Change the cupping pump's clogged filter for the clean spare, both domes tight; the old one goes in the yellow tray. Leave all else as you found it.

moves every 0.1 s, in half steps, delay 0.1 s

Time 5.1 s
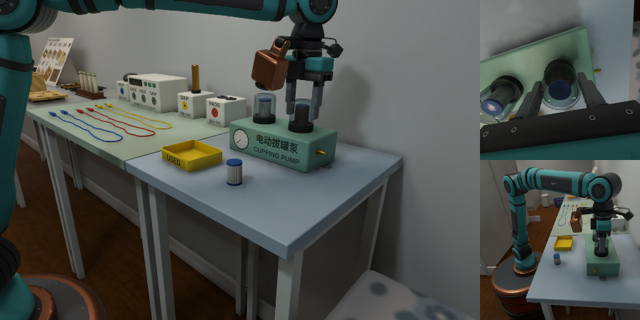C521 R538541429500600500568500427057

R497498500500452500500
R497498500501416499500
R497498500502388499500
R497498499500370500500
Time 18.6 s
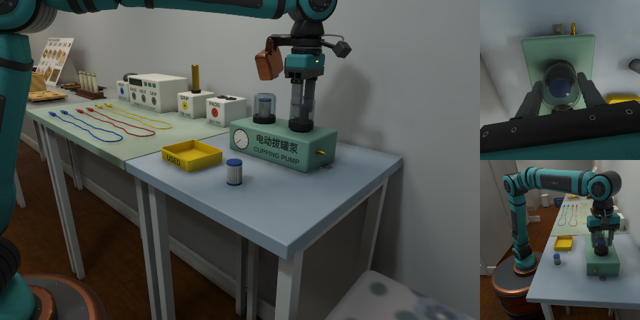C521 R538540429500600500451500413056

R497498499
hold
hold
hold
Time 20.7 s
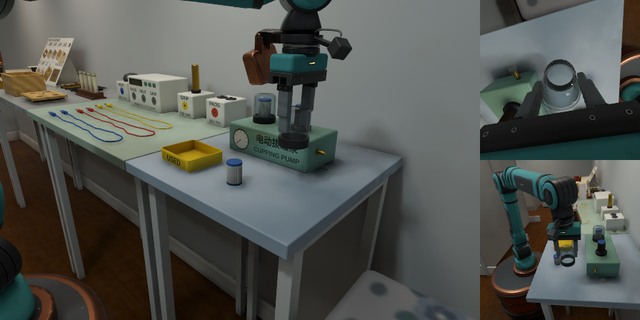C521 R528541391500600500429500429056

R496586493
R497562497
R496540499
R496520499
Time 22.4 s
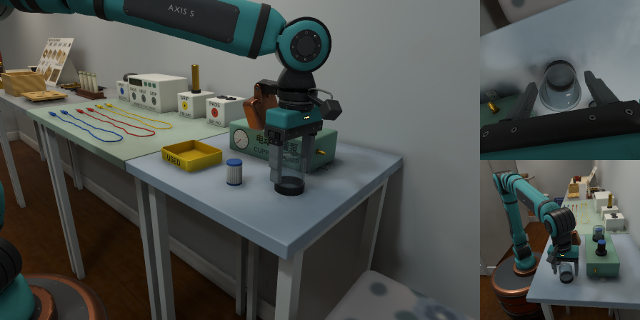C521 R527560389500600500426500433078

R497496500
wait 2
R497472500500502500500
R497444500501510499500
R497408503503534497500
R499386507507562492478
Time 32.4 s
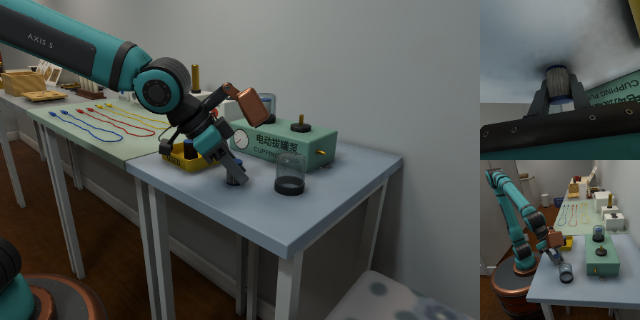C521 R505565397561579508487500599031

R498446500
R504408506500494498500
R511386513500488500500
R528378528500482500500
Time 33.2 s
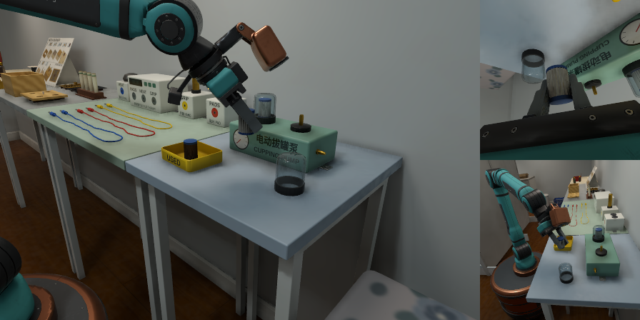C521 R512538404560579516474500597031

R595462590502472498500
R598472591502476498500
R595480589502478498500
R583494578502484498500
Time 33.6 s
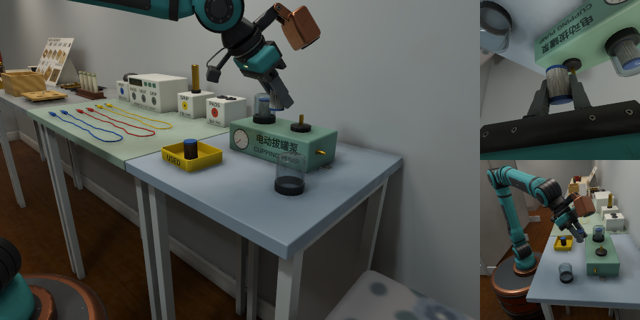C521 R528531419556579525459500591031

R566510565502488499500
R542524541501494498500
R522532523
R508526509
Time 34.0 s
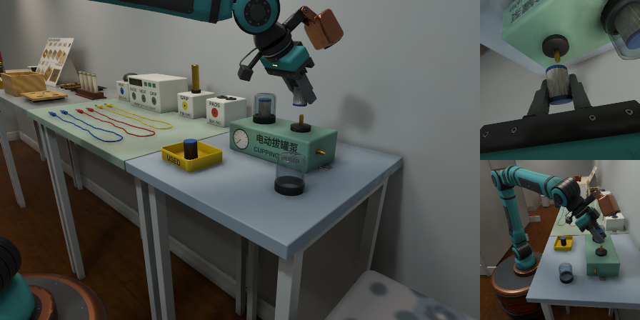C521 R541532431554579530452500587031

hold
hold
hold
R496498499
R496502499
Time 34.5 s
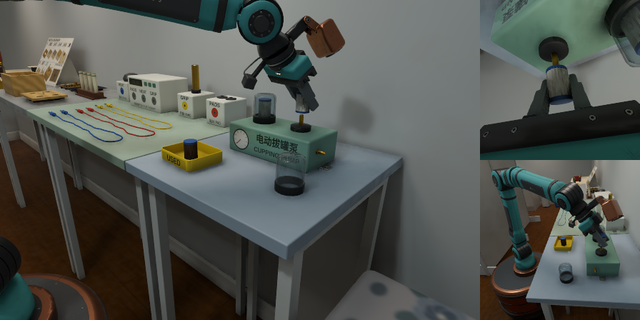C521 R543536432554578530451500587031

R496506499
R496508499
R496510499
R496510499
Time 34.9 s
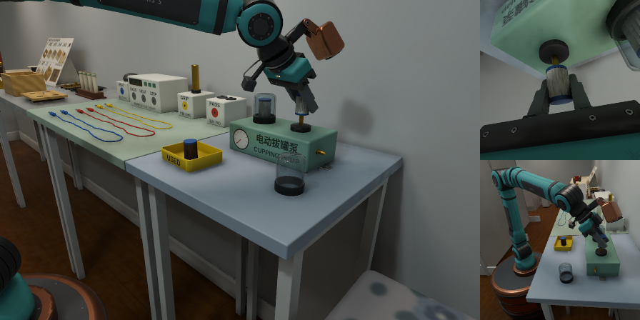C521 R542537432554578530451500587031

R498510499
R498508499
R498508499
R496510499
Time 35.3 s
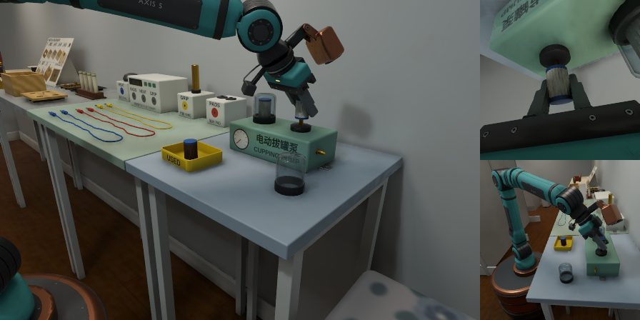C521 R542539432554578530451500587031

R496510499
R496510499
R498510499
R498510499
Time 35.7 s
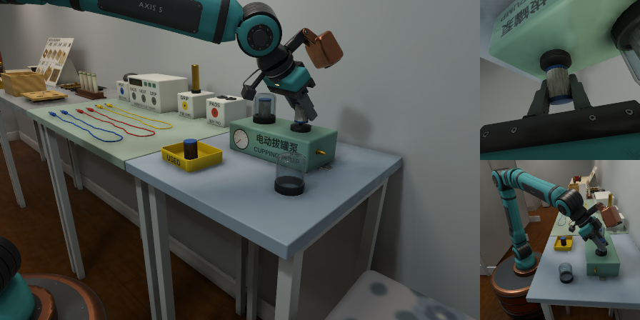C521 R542542432554578530451500587031

R498510499500500500523
hold
hold
hold
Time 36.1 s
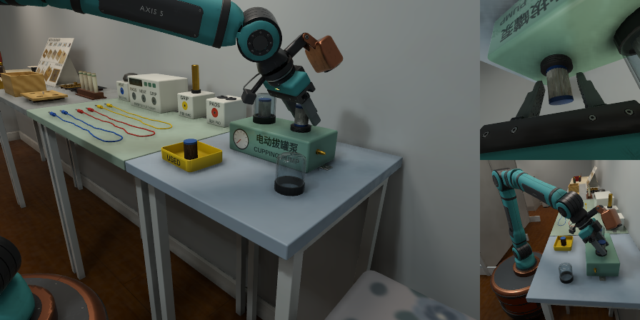C521 R542544432554578530451500587054

hold
R485480493
R471460485498498499500
R454440473489488501500
R448434460478476503531
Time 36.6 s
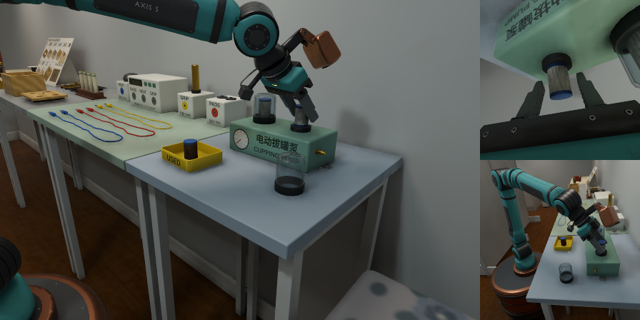C521 R540540430554579530451500587054

R451450444462454506500
R459470428450436506500
R472496420443418508500
R479510418440406512500
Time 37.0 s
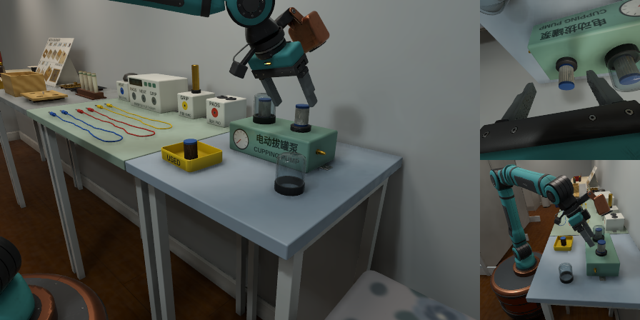C521 R532532420544586525429517568085

R484518422441398515500
R485518423445394517500
R484520423452390519500
R486520419458390523500
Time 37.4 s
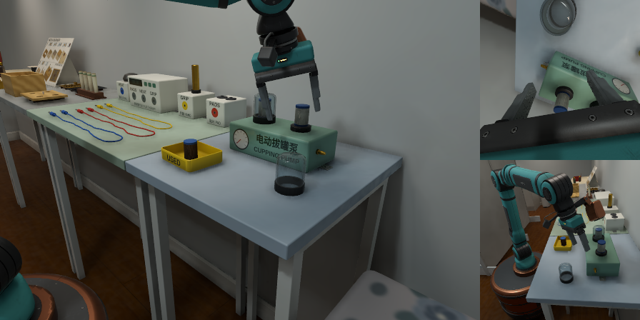C521 R530535407524596514403524508085

R485526414465396523500
R485534416472404524500
R487538434480426520500
R491538457487448516500
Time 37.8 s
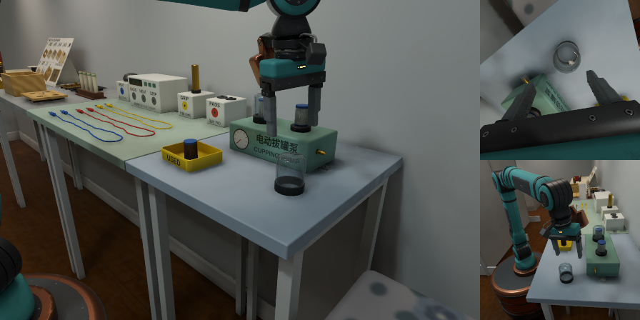C521 R527540393506600503415507447085

R495526479493472510500
hold
hold
hold
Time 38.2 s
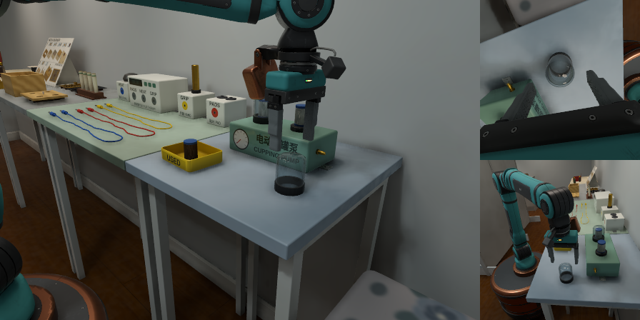C521 R527545389500600500426500433085

R499518499500500500492
R499538499500500500489
R499558499
R497564500
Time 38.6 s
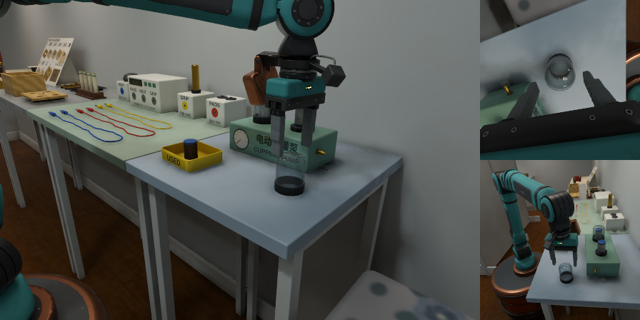C521 R527549389500600500426500433074

R497556500
R496542499
R496526499
R496514499500500500472
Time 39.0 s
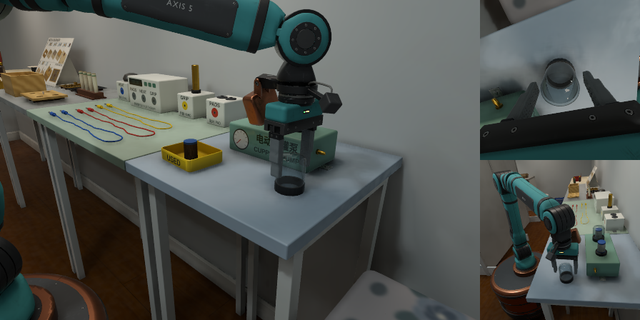C521 R527559389500600500426500433074

R497506500
R500500500500498500500
hold
hold
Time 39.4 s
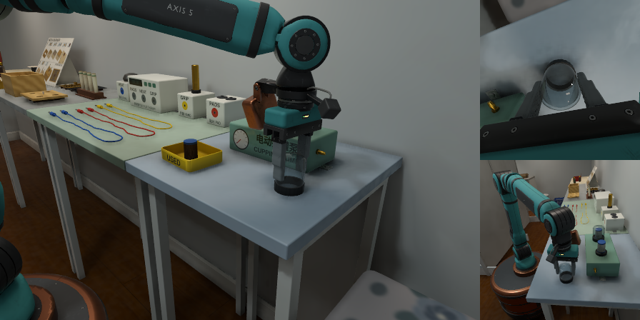C521 R527560389500600500426500433056

R497498500
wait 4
R497476500
R497448500
R497412500500496500500
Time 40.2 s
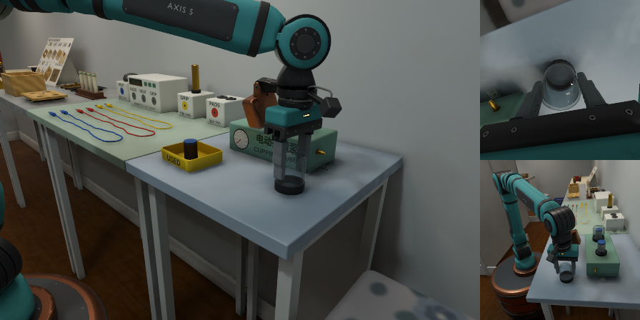C521 R527559389500600500426500432056

R497386500500492500500
R500372508500484500500
R505370524500478500500
R510380547500472500500
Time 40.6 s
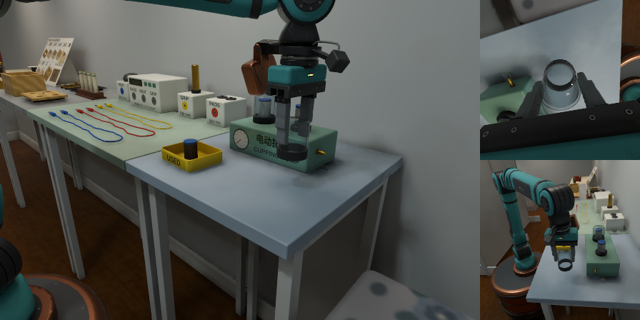C521 R527540390500600500430500428056

R517396571500468500500
R524422595500464500500
R529446612500462500500
R533466621500462500500
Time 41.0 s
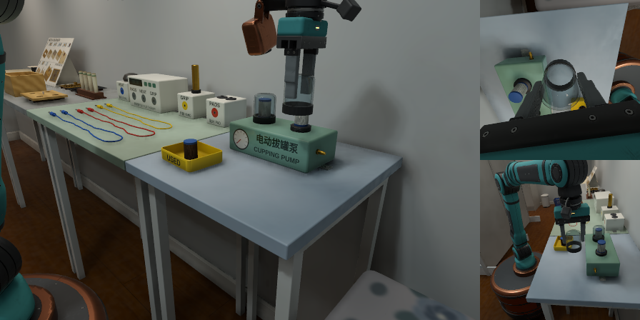C521 R531523402500600499446499416056

R533478623502466499500
R528492612502474499500
R523502595502482499500
R515518565500488500500
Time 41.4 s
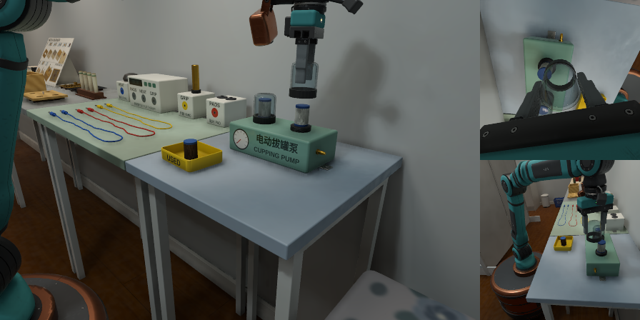C521 R536520423500600499462499407056

R508526538500492500500
R502522516
hold
hold
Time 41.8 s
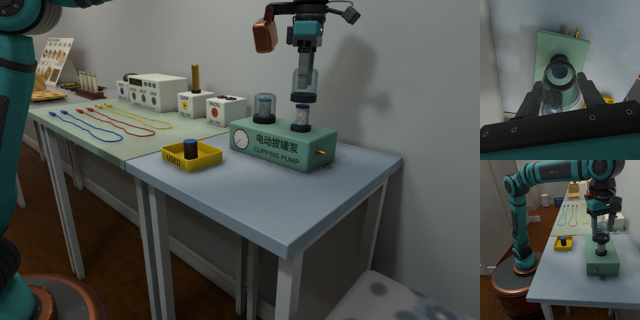C521 R538524429500600499467499406056

R497498499
hold
hold
R497516499
R497536499
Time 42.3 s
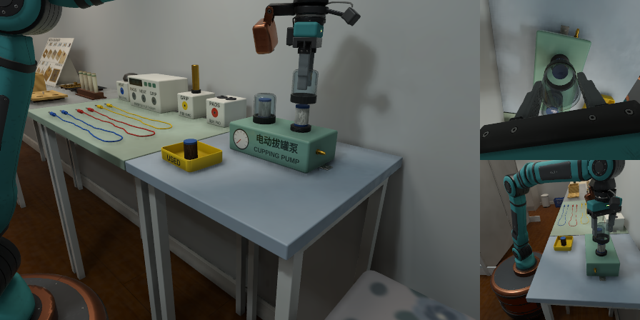C521 R538525429500600499467499406056

R497556499502500499500
R496562499
R496552499
R496540499
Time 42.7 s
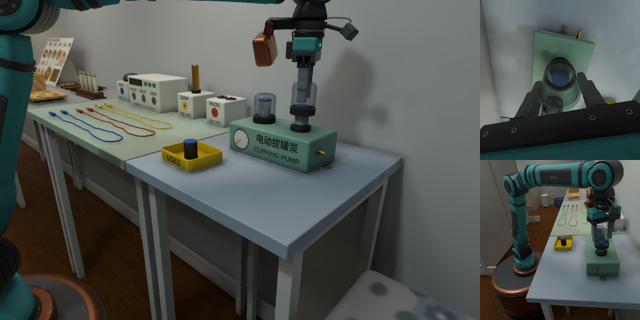C521 R538533429500600500467500406056

R497526499
R497520499
hold
hold
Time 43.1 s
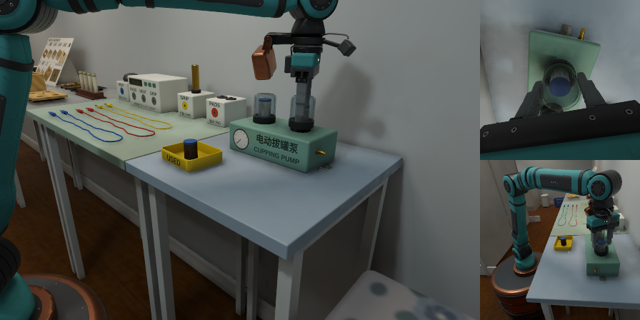C521 R538539429500600500467500406056

hold
R498500501500532500500
R498500501500566500500
R498500501500600500500
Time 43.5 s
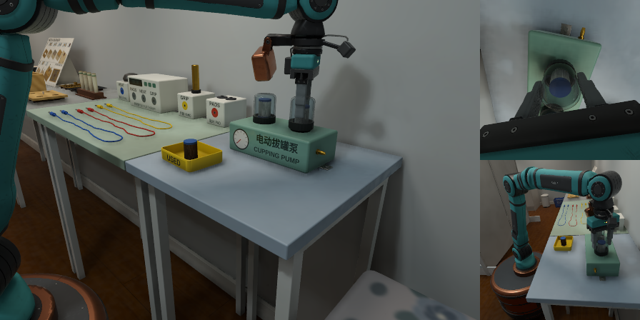C521 R538540429500600500463500407056

R498500501500618500500
R497500500500628500500
R497500500500632500500
R498500499500634500500
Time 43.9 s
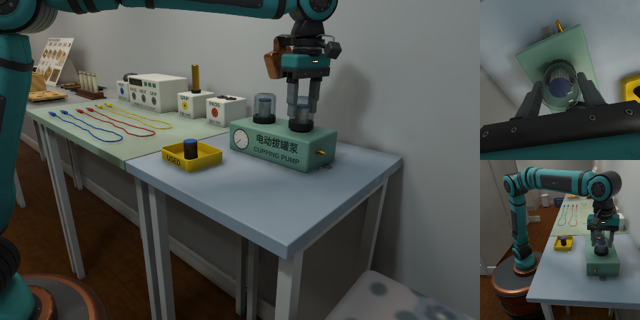C521 R538540429500600500415500448056

R498500499500634500500
R498500500500634500500
R498500500500634500500
R498500500500634500500
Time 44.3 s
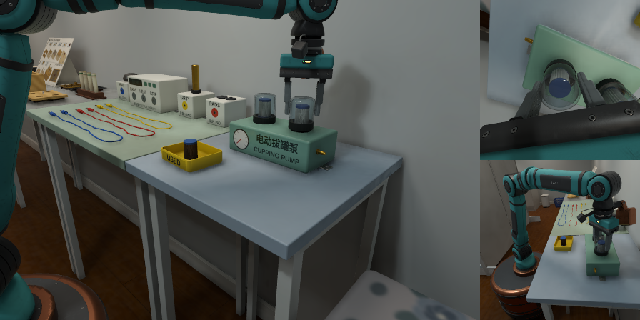C521 R538540429500600500403500524056

R498500501500634500500
R497500500500632500500
R497500500500632500500
R497500501500634500500
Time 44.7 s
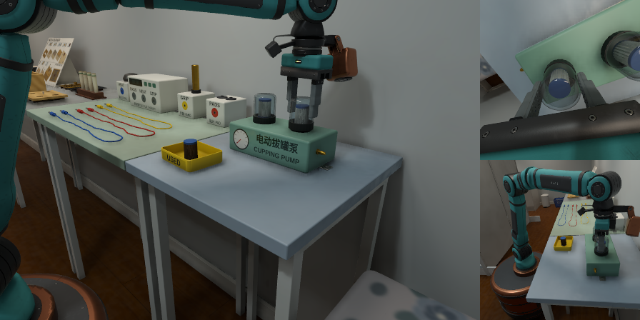C521 R538540429500600500449500586056

R498500499500634500500
R498500500500634500500
R498500500500634500500
R498500501500634500500
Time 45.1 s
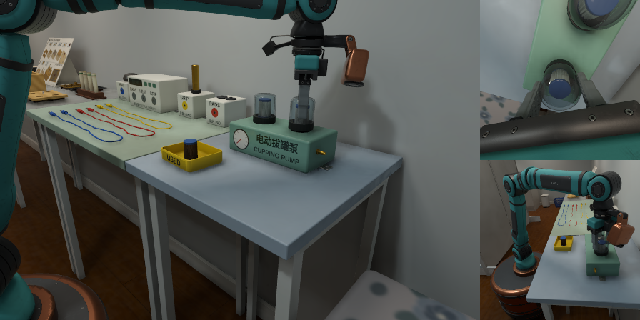C521 R538540429500600500525500597056

R498500501500634500500
R497500500500634500500
R497500500500634500500
R498500499500634500500
